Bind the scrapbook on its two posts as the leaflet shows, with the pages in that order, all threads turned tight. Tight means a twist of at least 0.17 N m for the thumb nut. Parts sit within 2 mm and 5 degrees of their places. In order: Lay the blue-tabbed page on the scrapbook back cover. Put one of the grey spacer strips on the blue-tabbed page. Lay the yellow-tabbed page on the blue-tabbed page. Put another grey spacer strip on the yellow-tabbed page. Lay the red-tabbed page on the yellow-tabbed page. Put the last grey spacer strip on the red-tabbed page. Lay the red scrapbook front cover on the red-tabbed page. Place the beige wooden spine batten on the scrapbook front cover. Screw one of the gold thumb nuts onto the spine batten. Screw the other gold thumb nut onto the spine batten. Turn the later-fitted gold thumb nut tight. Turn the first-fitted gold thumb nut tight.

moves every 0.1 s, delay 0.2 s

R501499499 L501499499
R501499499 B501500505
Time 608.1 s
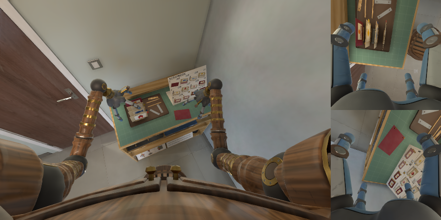C560 R564718389484598513495486599196t500390679i609500679m500609679r391500679e572670277 L426704377524596515594480473195t500610679i610500679m500390679r390500679e394662266

B505502517
B510504533
B514505547
B517506558
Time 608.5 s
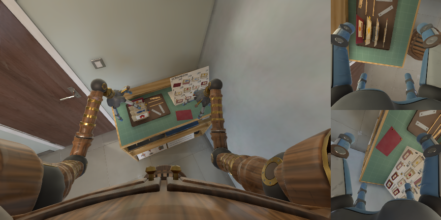C560 R563718389484598513495486599196t500390679i609500679m500609679r391500679e571670278 L426703377524596515594480473195t500610679i610500679m500390679r390500679e393662268

B519507565
B520508568
B519507566
B516506559
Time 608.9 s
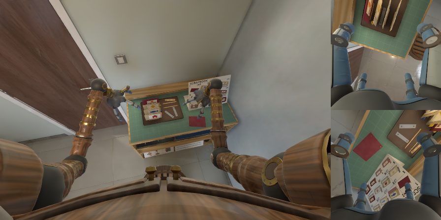C560 R564718389484598513495486599196t500390679i609500679m500609679r391500679e572670276 L426704376524596514594480474195t500610679i610500679m500390679r390500679e394662266

B513505549
L502498497 B510504536
B506502520
hold
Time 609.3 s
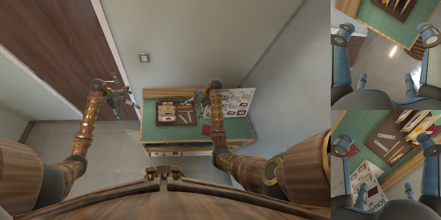C560 R564717388485598513495486599196t500390679i609500679m500609679r391500679e573670276 L427704376525596514594480473195t500610679i610500679m500390679r390500679e395662265

hold
hold
hold
hold
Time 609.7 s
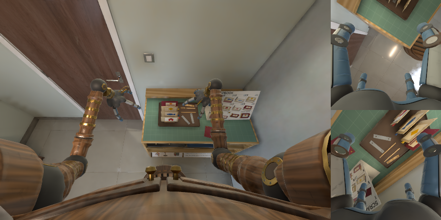C560 R564718389484598513495486599196t500390679i609500679m500609679r391500679e572670277 L426703376525596514594480473195t500610679i610500679m500390679r390500679e394662266

hold
R493488501503496506500t500505500i495500500m500495500r505500500 Lt500494500i494500500m500506500r506500500
R486477502505491514500t500511500i489500500m500489500r511500500 Lt500489500i489500500m500511500r511500500
R483471502507487519500t500511500i489500500m500489500r511500500 Lt500489500i488500500m500512500r512500500
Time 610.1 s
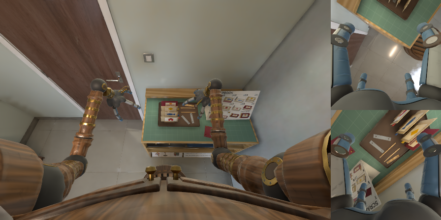C560 R563716389480597514493484598196t500392679i608500679m500608679r392500679e573670276 L426704377525596514594480474195t500608679i608500679m500392679r392500679e394662266

R482470503509485523500t500509500i489500500m500489500r511500500 Lt500491500i489500500m500511500r511500500
R482471503510484525500t500506500i489500500m500489500r511500500 Lt500494500i489500500m500511500r511500500
R483472504509483525500t500505500i489500500m500489500r511500500 Lt500495500i489500500m500511500r511500500
R482473504509483526500t500506500i489500500m500489500r511500500 Lt500494500i489500500m500511500r511500500
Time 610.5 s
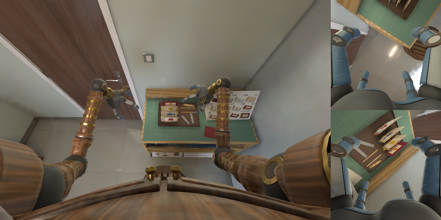C560 R553703391448584518480468593168t500405679i593500679m500593679r407500679e575669278 L426703377525596514594480473167t500594679i593500679m500407679r407500679e394662266

R482472505510483526500t500507500i489500500m500489500r511500500 Lt500493500i489500500m500511500r511500500
R481472504510484525500t500508500i489500500m500489500r511500500 Lt500492500i489500500m500511500r511500500
R480471504509484524500t500508500i489500500m500489500r511500500 Lt500492500i489500500m500511500r512500500
R481472504508486521500t500509500i489500500m500489500r511500500 Lt500491500i488500500m500512500r512500500
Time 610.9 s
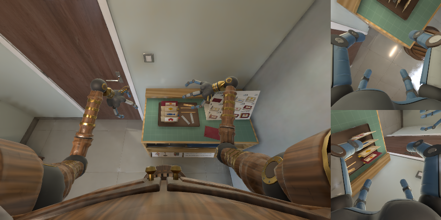C560 R544690393418557511473447580146t500414679i579500679m500579679r421500679e580666284 L426704377524596514594480474145t500586679i579500679m500421679r421500679e394662266

R484475504506490517500t500509500i489500500m500489500r511500500 Lt500491500i488500500m500512500r512500500
R490485501503495510500t500509500i488500500m500488500r512500500 Lt500491500i488500500m500512500r512500500
Rt500509500i488500500m500488500r512500500 Lt500491500i488500500m500512500r512500500
Rt500510500i488500500m500488500r512500500 Lt500489500i488500500m500512500r512500500
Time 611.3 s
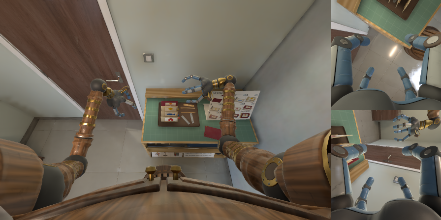C560 R537680394406535501476434571121t500425679i566500679m500566679r434500679e581663291 L426704376524596514594480474119t500575679i565500679m500435679r436500679e394662266

Rt500511500i487500500m500487500r513500500 Lt500488500i488500500m500512500r512500500
Rt500512500i487500500m500487500r513500500 Lt500488500i487500500m500513500r513500500
Rt500512500i487500500m500487500r513500500 Lt500487500i487500500m500513500r513500500
Rt500513500i487500500m500487500r513500500 Lt500487500i487500500m500513500r513500500
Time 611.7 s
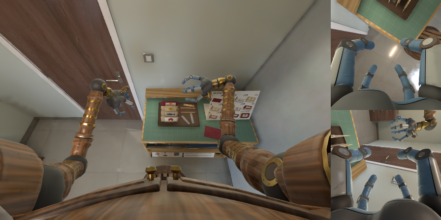C560 R537680394406534501476434571092t500439679i550500679m500550679r450500679e581663291 L426703376524596514594480473090t500560679i550500679m500450679r450500679e394662266

R500499498t500513499i487500499m500487499r513500499 L500499498t500487500i487500500m500513500r513500500
Rt500513499i487500499m500486499r514500499 Lt500487500i488500500m500512500r512500500
Rt500513500i488500500m500488500r512500500 Lt500487499i494500499m500506499r506500499
Rt500511500i495500500m500495500r505500500 L501499498t500487499i495500499m500505499r504500499
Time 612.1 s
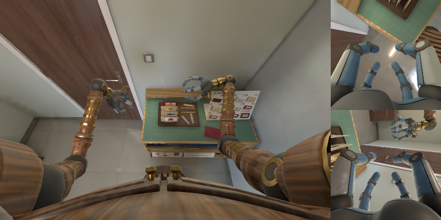C560 R537680394406535501476434571060t500455679i535500679m500534679r466500679e581663291 L426703376524596514594480474058t500543679i534500680m500466680r466500680e394662266

Rt500512500i496500500m500496500r504500500 Lt500497498i493500497m500507497r507500497
Rt500503499i494500498m500494498r506500498 Lt500491495i480500491m500520491r519500491
R500500499t500501500i498500500m500498500r502500500 L500500499t500497501i500500501m500500501r500500501
R500503499t500504500e503501504 L500502499t500494499i495500498m500505498r505500498e498502503
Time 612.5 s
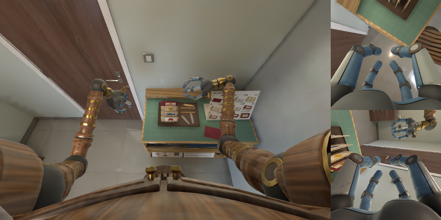C560 R537680394406534501476434571038t500469679i527500679m500527679r473500679e581663291 L426703376524596514594480473036t500532677i524500676m500476676r476500676e394662266

R500507499t500509497i489500495m500489495r511500495e503506504 L500507498t500505503i510500505m500490505r490500505e498507503
R500511499t500501500i501500500m500501500r499500500e502511504 L500511498t500502501i505500502m500495502r495500502e499511503
R500514498t500499500i500500499m500501500r499500500e501514503 L500514499t500501502i507500503m500493503r493500503e499515503
R501518498t500499502i506500503m500506503r494500503e501517503 L501518499r497500501e499517503
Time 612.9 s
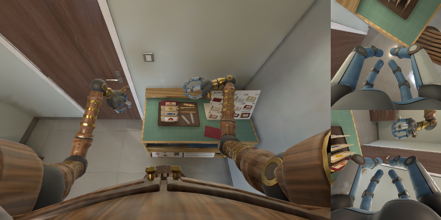C560 R537680394406535501476434571027t500474677i521500676m500520676r480500676e582663291 L426704376524596514594480474038t500531678i527500678m500474678r473500678e394662266

R501522499e501518503 L501522499e500519502
R500524499m500502501r498500501e501518504 L500524499e500520501
R500523499e500518503 L500523498e500520502
R500520498e500519503 L500520498e499519502
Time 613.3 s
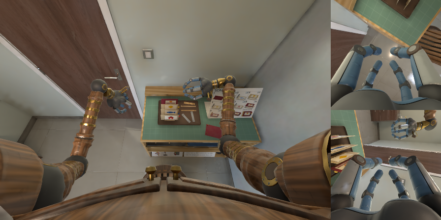C560 R537681394406534501476434571034t500473679i526500679m500526679r474500679e582663291 L426705376525596514594480474039t500530679i529500679m500471679r471500679e395663265

R500518498e501518503 L500518498e498519503
R500518499e501518504 L500519499e498519503
R500518499e501518504 L500518499e498519503
R500519499e501518503 L500519499e499519503
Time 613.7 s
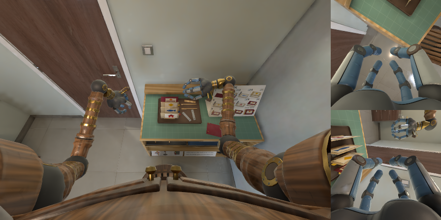C560 R537681394406534501476434571034t500473679i526500679m500527679r474500679e582663291 L426705376525596514594480474039t500530679i530500679m500471679r470500679e395663265

R500519499e501518503 L500519499e499519503
R501520498e501518503 L501520498e499519503
R501519498e501518503 L501519498e498519502
R500518499e501518504 L500518499e498519503
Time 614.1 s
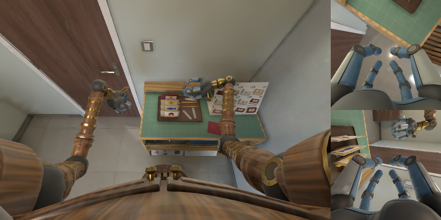C560 R537682394406534501476434571034t500473679i526500679m500527679r474500679e582663291 L426705376524596514594480473039t500530679i530500679m500471679r470500679e395663265

R500517499e501518504 L500518499e498519503
R500518499e501518503 L500518499e498519503
R500520499e501519503 L500520499e499519503
R500519499e501519503 L500519499e498519503
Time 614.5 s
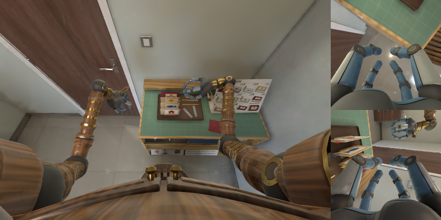C560 R537681394406535501476434571034t500473679i526500679m500527679r474500679e582663291 L426705376524596514594480473039t500530679i530500679m500471679r470500679e395663265

R500519498e501519503 L501520498e499519502
R500519498e501518503 L500519498e499519502
R501520499e500518503 L500519499e499519503
R501519499e501518504 L500519499e499519503
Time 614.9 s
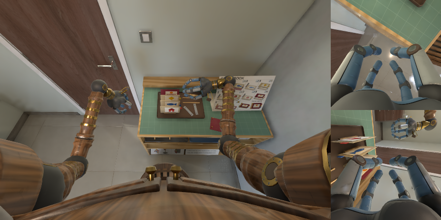C560 R536681394406534501476434571034t500473679i526500679m500527679r474500679e582663291 L426705376524596514594480473039t500530679i530500679m500471679r470500679e395663265

R500518499e501518503 L500518499e498519503
R500519499e501519503 L500519499e498519503
R500520499e501519503 L500520499e499520503
R500519499e501519503 L501520499e499520502
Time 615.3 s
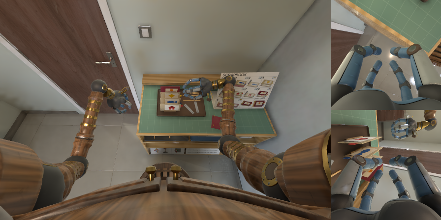C560 R537681394406534501476434571034t500473679i526500679m500527679r474500679e582663291 L426705376524596514594480473039t500530679i530500679m500471679r470500679e395663266

R500519499e500519503 L501519499e499519502
R500519499e500519503 L500518499e498519502
R500519498e501519503 L500518499e498519502
R500517498e501519503 L500517499e498519503
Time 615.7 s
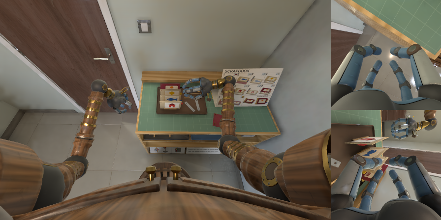C560 R537681395406534501476434571034t500473679i526500679m500527679r474500679e582663291 L426705376524596514594480473039t500530679i530500679m500471679r470500679e395663266

R500513499e501519503 L500514499e497518504
R500509499e501513504 L500510499e497513503
R501505499e501506503 L500506499e498506502
R500502499
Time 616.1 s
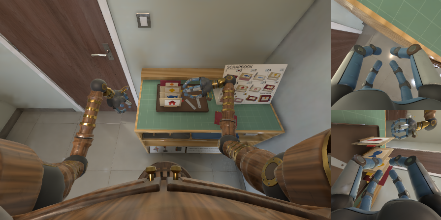C560 R537679394406535501476434571034t500473679i526500679m500527679r474500679e582663291 L426703376524596514594480474039t500530679i530500679m500471679r470500679e394662266

L500500498
hold
hold
R491510498500499500500
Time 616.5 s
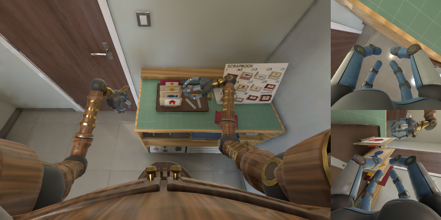C560 R536679394406534501476434571034t500473679i526500679m500527679r474500679e582663292 L426703376524596514594480473039t500530679i530500679m500471679r470500679e394662266

R482519498501498500500
R478520498
R481517499
R484513499500500500500
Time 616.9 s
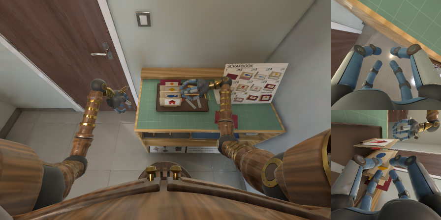C560 R530686394406534499475433570034t500473679i526500679m500527679r474500679e580664291 L426703376524596514594480474039t500530679i530500679m500471679r470500679e394662266

R488509498
R494505498
hold
hold
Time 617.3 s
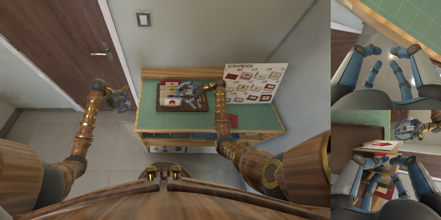C560 R525690394406534499475433570034t500473679i526500679m500527679r474500679e578664291 L426703376524596514594480473039t500530679i530500679m500471679r470500679e394662266

Rt500503500i497500500m500497500r503500500
Rt500505500i495500500m500495500r505500500
Rt500505500i494500500m500495500r505500500
Rt500505500i494500500m500494500r506500500
Rt500505500i494500500m500494500r506500500
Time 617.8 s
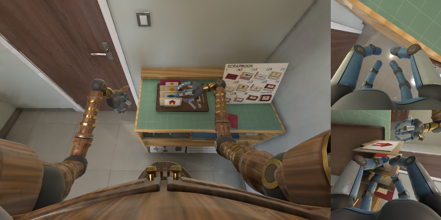C560 R525691394406534499475433570027t500477679i523500679m500523679r477500679e578664291 L426703376524596514594480473039t500530679i530500679m500471679r470500679e394662266

Rt500505500i494500500m500494500r506500500
Rt500505500i494500500m500494500r506500500
Rt500505500i493500499m500494499r506500499
Rt500505500i496500499m500493499r502500499
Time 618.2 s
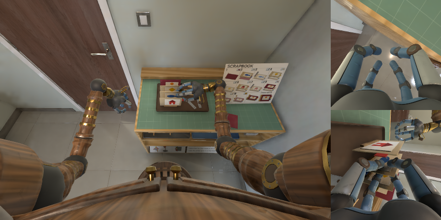C560 R525691394406534499475433570015t500483679i517500680m500517680r483500680e578664291 L426703376524596514594480473039t500530679i530500679m500471679r470500679e394662266

Ri499500499m500498499
Rt500509494i485500491m500486491r516500491
Rt500517488i472501481m501473481r529499482
Rt500523483i464501473m501465473r536499474
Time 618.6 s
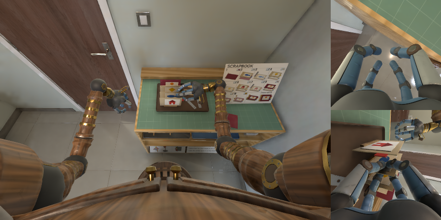C560 R525690394406534499475433570008t500487680i515499680m500514680r484501679e578664291 L426703376524596514594480473039t500530679i530500679m500471679r470500679e394662266

Ri466502475m501466475
Rr533498476
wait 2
R500494499
R500487499
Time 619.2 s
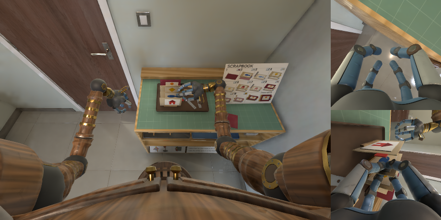C560 R525691394406534499475433570003t500489678i511499678m499511678r488501678e578664291 L426703376524596514594480473039t500530679i530500679m500471679r470500679e394662266

R500481499
R501478499
R501478499i467503476m502467476r533497476
R500480500
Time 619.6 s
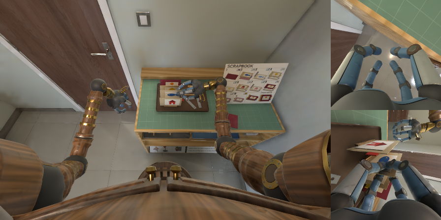C560 R525683394406535499475434570003t500489678i511499678m499511678r488501678e578664291 L426703376525596514594480473039t500530679i530500679m500471679r470500679e394662266

R500487499
hold
hold
hold
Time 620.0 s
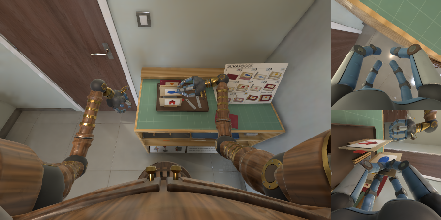C560 R525678394406535499475434570003t500488678i511499678m499511678r488501678e578664291 L426703376525596514594480473039t500530679i530500679m500471679r470500679e394662266

R516495498i468504476m502467475r532496476
R533490496
R547486495499500501500 L501499499
R553486494497501500500
